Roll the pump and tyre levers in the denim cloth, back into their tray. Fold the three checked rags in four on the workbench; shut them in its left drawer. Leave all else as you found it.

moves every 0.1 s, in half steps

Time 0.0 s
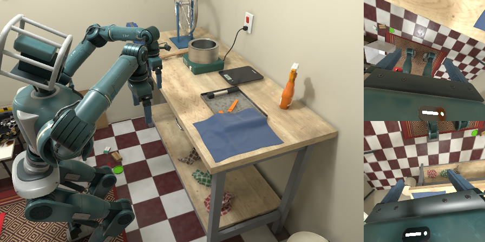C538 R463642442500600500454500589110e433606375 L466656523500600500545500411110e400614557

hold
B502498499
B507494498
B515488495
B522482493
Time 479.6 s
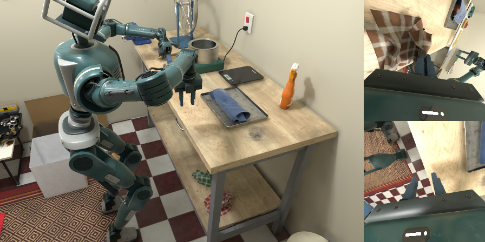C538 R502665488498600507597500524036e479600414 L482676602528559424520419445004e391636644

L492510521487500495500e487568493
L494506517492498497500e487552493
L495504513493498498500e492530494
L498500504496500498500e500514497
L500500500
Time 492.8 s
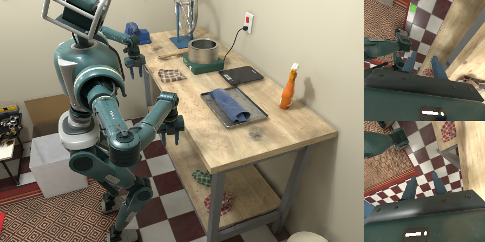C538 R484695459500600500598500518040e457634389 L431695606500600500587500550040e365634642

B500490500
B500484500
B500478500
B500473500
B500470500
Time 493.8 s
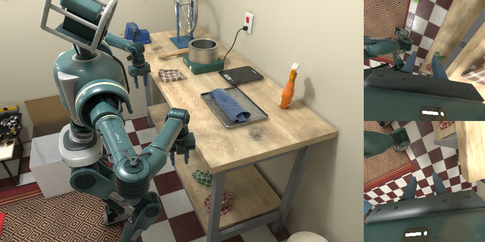C538 R495695431500600500598500518040e467634363 L441695578500600501587500550040e375634615

B501476500
B501482500
B500488500
B499494500
L499500501
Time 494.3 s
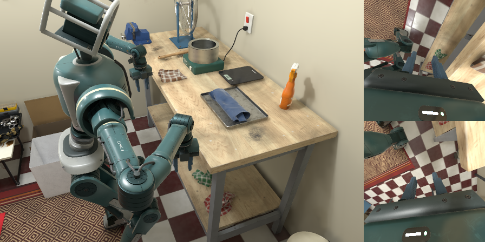C538 R497695424500600500598500518040e470634354 L443695571500600501587500550040e378634607

hold
hold
hold
hold
R500502500 L500502500
R500508500e500508500 L500508500e500508500
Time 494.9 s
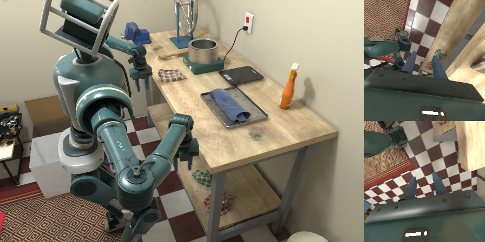C538 R497695425500600500598500518040e470634354 L443695571500600501587500550040e378634607

R500514500e500516500 L500514500e500516500
R500520500e500522500 L500520500e500522500
R500528500e500528500 L500528500e500528500
R500536500e500536500 L500536500e500536500
R500542500e500540500 L500542500e500540500
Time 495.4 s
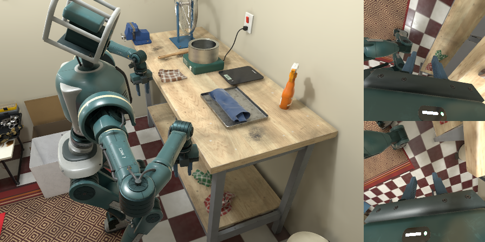C538 R497702425500600500598500518040e470641354 L443702571500600501587500550040e378641607

R500546500e500542500 L500546500e500542500
R500548500e500542500 L500548500e500542500
R500546500e500542500 L500546500e500542500
R500546500e500542500 L500544500e500542500
R500542500e500540500 L500542500e500542500
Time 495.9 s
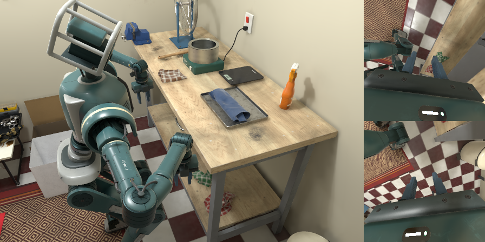C538 R497716425500600500598500518040e470653354 L443716571500600500587500550040e378653607

R500538500e500540500 L500540500e500540500
R500540500e500542500 L500540500e500540500
R500538500e500540500 L500538500e500540500
R500540500e500540500 L500540500e500542500
R500542500e500542500 L500542500e500542500
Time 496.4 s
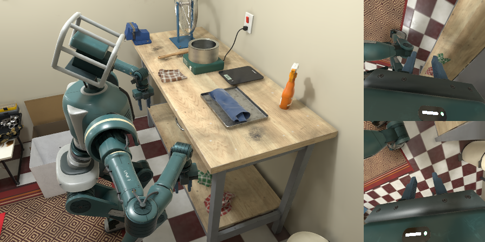C538 R497727425500600500598500518040e470664354 L443728571500600501587500550040e378664607

R500540500e500542500 L500540500e500542500
R500542500e500542500 L500542500e500542500
R500540500e500540500 L500540500e500540500
R500542500e500542500 L500542500e500542500
R500540500e500542500 L500540500e500542500
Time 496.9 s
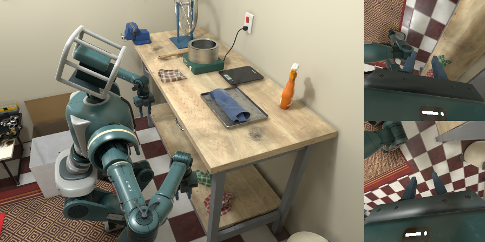C538 R497738425500600500598500518040e470676354 L443738571500600501587500550040e378676607

R500542500e500544500 L500542500e500542500
R500544500e500544500 L500546500e500544500
R500542500e500542500 L500542500e500542500
R500542500e500542500 L500542500e500542500
R500544500e500542500 L500542500e500542500
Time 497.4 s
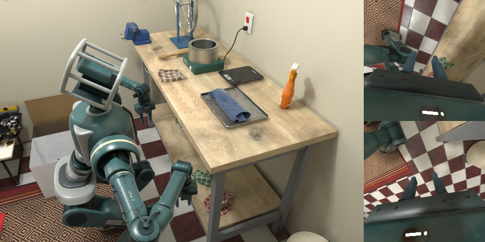C538 R497750425500600500598500518040e470688354 L443750571500600501587500550040e378687607

R500540500e500540500 L500540500e500542500
R500540500e500542500 L500540500e500542500
R500542500e500542500 L500542500e500542500
R500544500e500542500 L500542500e500542500
R500540500e500540500 L500540500e500540500
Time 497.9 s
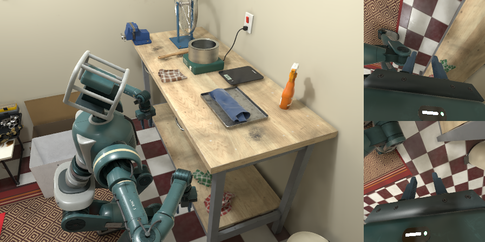C538 R497761425500600500598500518040e470699354 L443762571500600501587500550040e378699607

R500540500e500542500 L500542500e500540500
R500540500e500540500 L500540500e500540500
R500542500e500540500 L500540500e500540500
R500540500e500540500 L500540500e500540500
R500538500e500540500 L500540500e500540500
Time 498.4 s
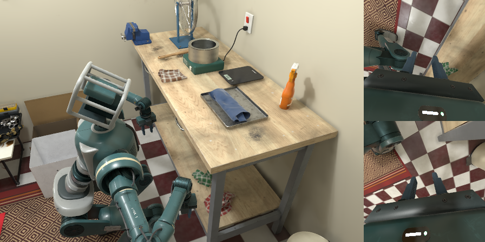C538 R497773425500600500598500518040e470711354 L443773571500600500587500550040e378710607

R500538500e500540500 L500538500e500540500
R500534500e500540500 L500534500e500540500
R500528500e499538499 L500528500e500538500
R501522499e499528499 L500522500e500528500
R500516500e500516500 L500514500e500516500
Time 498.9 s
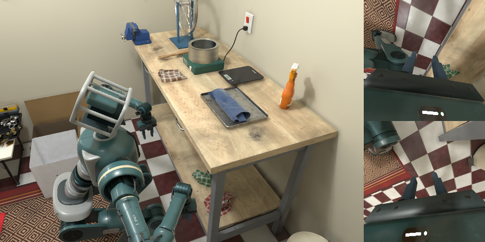C538 R497782424500600500598500518040e470721354 L443782571500600501587500550040e377721607

L500508500
hold
hold
hold
B500501500
B500505500
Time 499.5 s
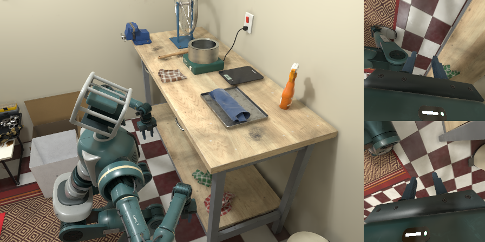C538 R497782425500600500598500518040e470722355 L443782571500600501587500550040e378721607

B500512500
B500520500
B500526500
B500530501
B500531501
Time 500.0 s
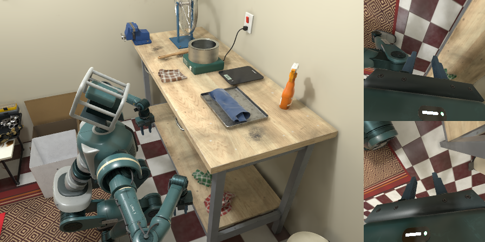C538 R493782436500600500598500518040e466722365 L439783582500600501587500550040e373721618

B500530500
B500529500
B500525500
B500520500
B500513500
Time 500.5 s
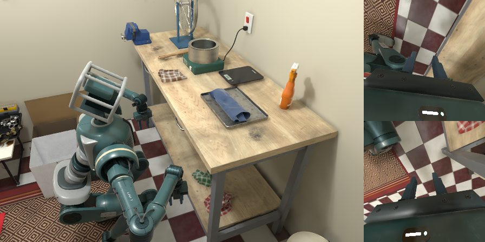C538 R488782450500600500598500518040e461722379 L434783597500600500587500550040e368721632

hold
hold
hold
hold
hold
R503508506501504499500 L507508496499498499500
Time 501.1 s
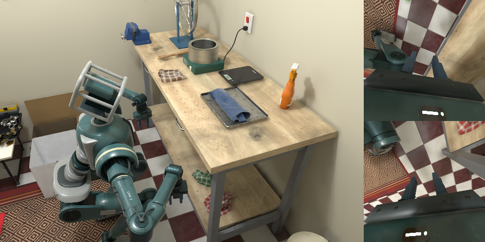C538 R488782451500600500598500518040e461722380 L434783597500600501587500550040e368721633

R508520514503508500500 L514520492497496497500
R516538526506516500500 L527538485494494497500
R523552536508524500500 L540552478492490494500
R529562544511528500500 L549560476490488493500
R530568549513530499500 L553564474490488493500
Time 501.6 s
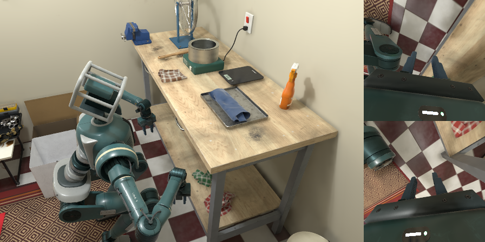C538 R493793459500600507600500500040e467731385 L442794593504600495583500556040e375731633

R533568549513532499500 L556568471490488493500
R534564547513532499500 L556564469490486493500
R537556547511530497500 L560556467490486493500
R540546545510528496500 L567546466492486491500
R544532541510526496500 L571536462492486491500
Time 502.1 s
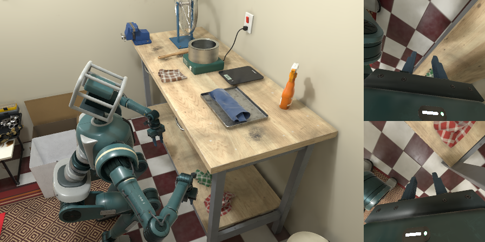C538 R502809471504599516596500474040e472746393 L457809585511599487576500565040e388748630

R546522536510526496500 L574526459493488493500
R546518533509524495500 L573520460494488494500
R540514531507522496500 L566516465496488493500
R529508522506516497500 L549512476497492494500
R518506513503508497500 L530508485497496497500
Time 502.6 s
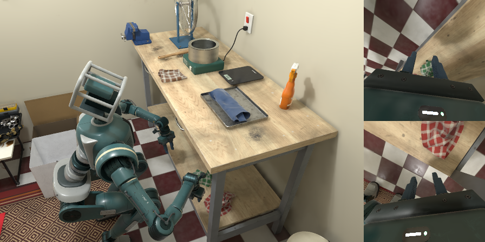C538 R514815480512597522588500452040e476754400 L477816574519597483567500574040e402760622

R508502506501504499500 L513502493
hold
hold
hold
R506502503500502500500 L507502496500498500500
R513504507501504499500 L519504488499496499500
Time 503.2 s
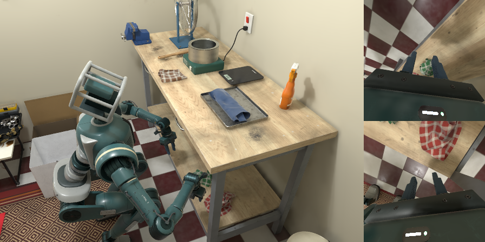C538 R515815481513597523587500450040e476755402 L479816573519597482567500574040e404761621

R524506513503508497500 L537504475500494497500
R534508518503512497500 L554506467499492496500
R541510522503516497500 L566508459496490496500
R543510525504518496500 L570508455497490494500
R545510526506516494500 L573508455497490494500
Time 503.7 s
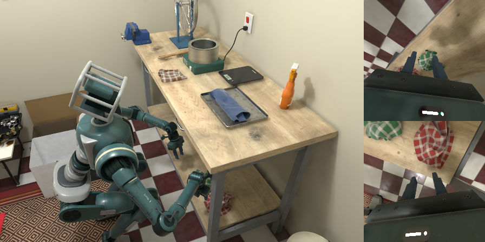C538 R525817487518595524580500439040e479759408 L494818563524595482561500580040e417766612

R545510526504516496500 L573508455497490494500
R546510525504518496500 L573508455497488494500
R546510525504518496500 L573508452497488494500
R542510523503516494500 L567508458497490494500
R536510521503514494500 L559506463497492494500
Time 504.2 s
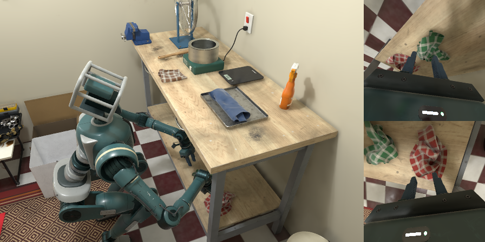C538 R538820494526594524569500427040e482763418 L514820550530594482552500585040e432769598

R525506515503510497500 L540506475499494496500
R515502510503506497500 L526502484499496496500
R507502504 L511502492499498499500
L504500499
hold
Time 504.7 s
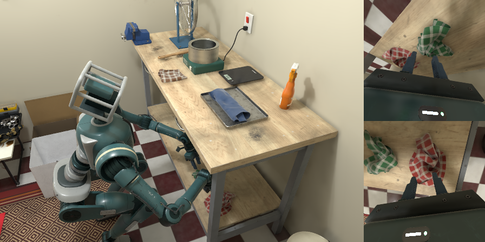C538 R542821496529593524565500424040e483764421 L521821546532593482549500587040e437768592

hold
R497500500 L499502501501504499500
R496500501500496500500 L499504501503508500500
R493500501500492500500 L498506504507514502500
R489500503500492500500 L498508507510520502500
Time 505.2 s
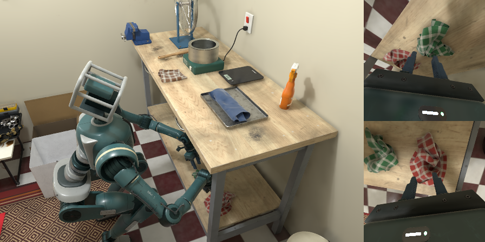C538 R541821496528593525566500425040e483764421 L521822546532593482553498585040e437768592

R486502503499490501500 L500510508511526503500
R484502504500488500500 L500512508513528505500
R484500504500486500500 L500510508513528505500
R483502502500486500500 L500510511514530503500
R484502504500488500500 L498512510514530503500
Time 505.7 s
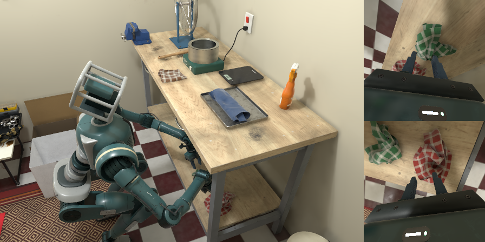C538 R536822497525593528575499434040e482764419 L521825549524596487575490566040e441765592

R484502504501488501500 L498512510514530503500
R484500504501488501500 L501510510511528503500
R483502502500488500500 L500512508511528503500
R483502502500486500500 L498512510514528503500
R483502502500486500500 L500512511514530503500
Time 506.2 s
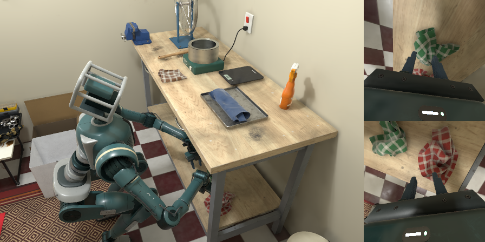C538 R532822498521593531583500444040e481764417 L520828552518598493590486541040e444762590

R484502504500488500500 L501510510513530502500
R484502504500488500500 L501510510513528502500
R483502502500488500500 L500510511514528503500
R483502502499488501500 L498510510513528505500
R484500504499486501500 L498512510513528505500
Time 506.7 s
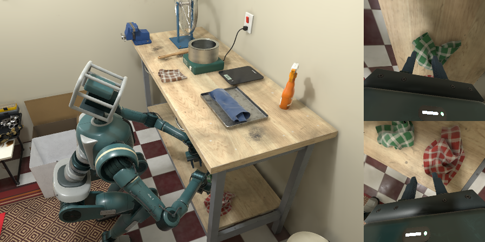C538 R527823499517593533589500454040e481763416 L520831555515599501598485512040e447760588

R484500504500486500500 L501512510514530503500
R483502502500488500500 L501510510514530503500
R483502502501488501500 L501510510514528503500
R484502504501488501500 L500510511511528503500
R484502504500488500500 L501510510511530503500
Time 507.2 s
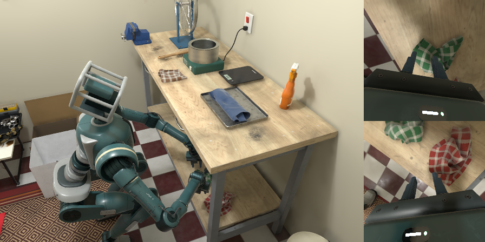C538 R523823500513593535594500465040e481763415 L521834558513599510598489483040e449758585

R484502504500486500500 L503510511514528503500
R483500502500486500500 L503510511514528503500
R483500502500488500500 L503510511513530502500
R484502504500488500500 L501510510513528502500
R484502504500488500500 L500510508511526503500
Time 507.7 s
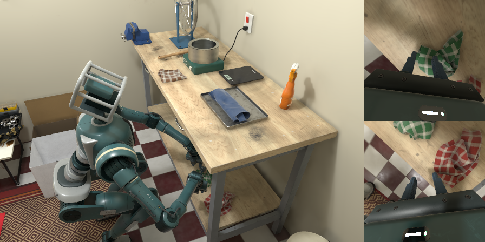C538 R518823501509593536597500477040e480763414 L521837561515597519589495455040e450758583

R486502503500490500500 L501508507511524503500
R492502500500494500500 L501506504508518503500
R496500501500496500500 L500504503504510502500
L500502503
hold
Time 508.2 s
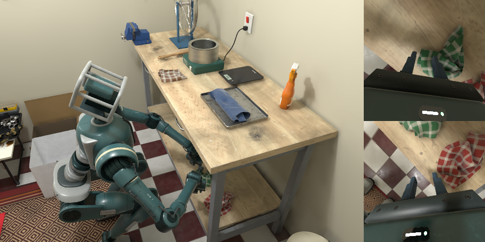C538 R516824501507593537598500483040e480763414 L521839562516596523582500443040e451757582

R500500500
hold
L500500500500500500516
L500502500499496501500
L500502500496492501500
L500504500492488500500
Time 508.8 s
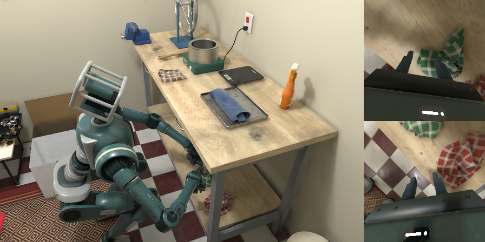C538 R516823501507593537598500483040e480763414 L521839562515597522584500445056e451758582

L499506501489482500500
L499506501486476503500
L499506501486474503500
L500506500486472503500
L500506500483472502500
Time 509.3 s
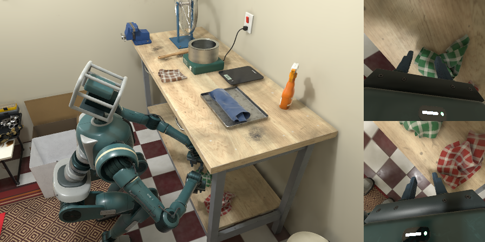C538 R516823501507593537598500483040e480763414 L521841562509599510595495469056e451759581

L500506500483474502500
L500508503486474503500
L501506499486474503500
L500506500484472501500
L500506500483472502500
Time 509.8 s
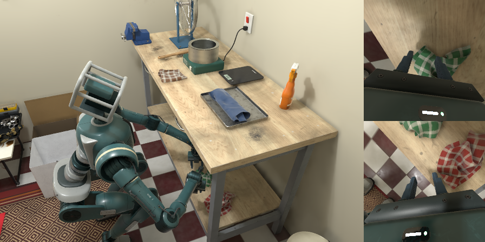C538 R516823501507593537598500483040e480763414 L521843562506600497600494495056e450760580

L500506503483474502500
L503506500484474501500
L501506501486472503500
L501506499486474503500
L501506501484474501500
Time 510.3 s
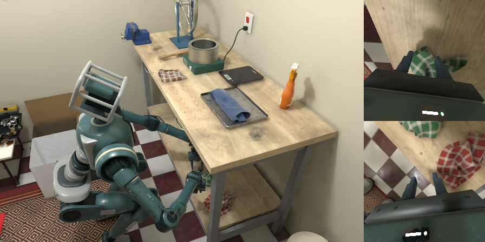C538 R516823501507593537598500483040e480763414 L522844562506598483598498521056e449761580

L501506501483472502500
L501506501484474504500
L503504500486476503500
L503504500487478501500
L501504501492484500500
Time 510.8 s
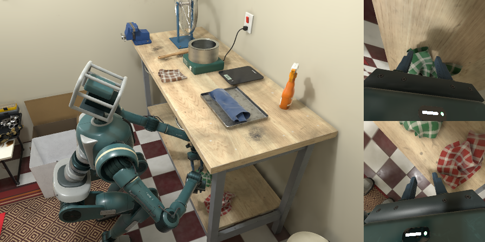C538 R516823501507593537598500483040e480763414 L522845563509596472591504542056e449762580

L500502500494490500500
hold
hold
L501502499500500500487
L501504499
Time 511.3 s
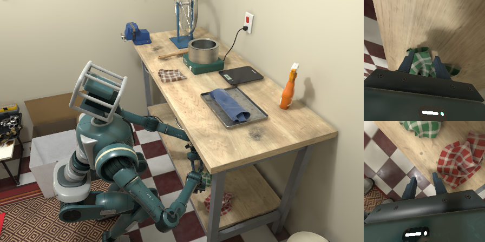C538 R516823501507593537598500483040e480763414 L522846563510595470589505546046e448763580

L503506500
L503508500
L501508499
L500506500
hold
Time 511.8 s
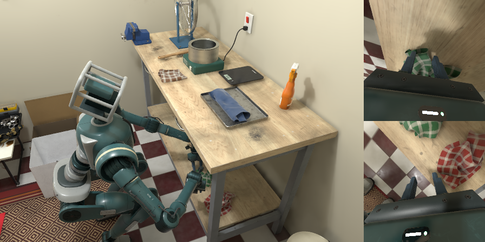C538 R516823501507593537598500483040e480763414 L522848563510595470589505546043e450762577

hold
L501500499
hold
hold
L500502500
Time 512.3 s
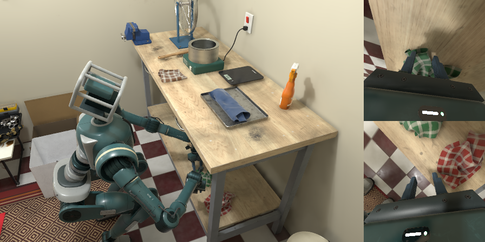C538 R516823501507593537598500483040e480763414 L523848562510595470589505546043e450762576

L500504500
L500508500
L500510500
L497510500501502501500
L496510498
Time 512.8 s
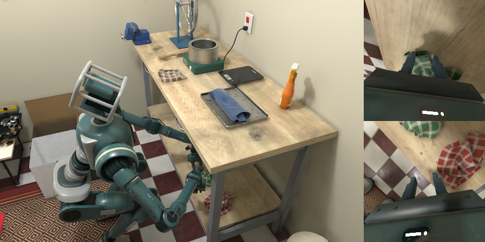C538 R516823501507593537598500483040e480763414 L522850562509595470589506545043e452760571

hold
hold
hold
L500500500500500500495
hold
L500500500500500500495
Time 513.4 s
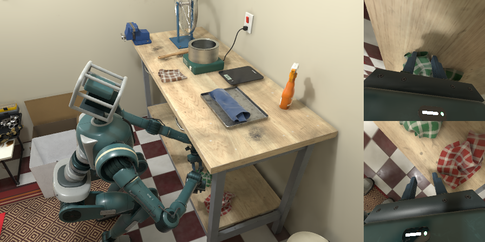C538 R516823501507593537598500483040e480763414 L522851562509595470589505545038e453760570

hold
L500500500500500500495
hold
L500500500500500500495
hold
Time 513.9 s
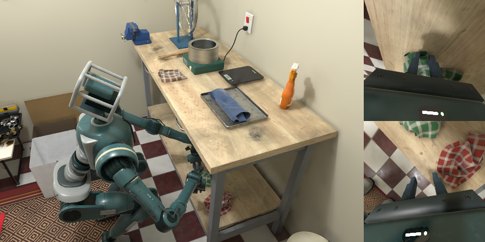C538 R516823501507593537598500483040e480763414 L522851562509595470589505545024e453760570

L500500500500500500495
hold
L500500500500500500495
hold
L500500500500500500496
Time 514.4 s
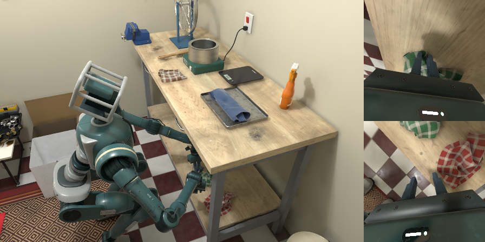C538 R516823501507593537598500483040e480763414 L522851562509595470589505545014e453760570

hold
L500500500500500500497
hold
L500500500500500500497
hold
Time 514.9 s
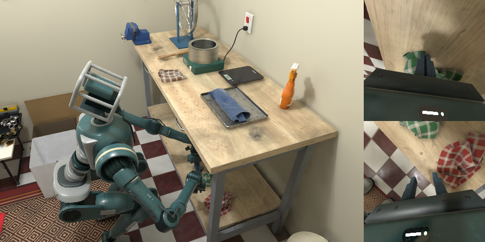C538 R516823501507593537598500483040e480763414 L522851562509595470589505545003e453760570

hold
hold
hold
L500500500500500500505
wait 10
L500498500e487510521
L499494499e478520538
L497490500500500497500e474520548
L496486498499500496500
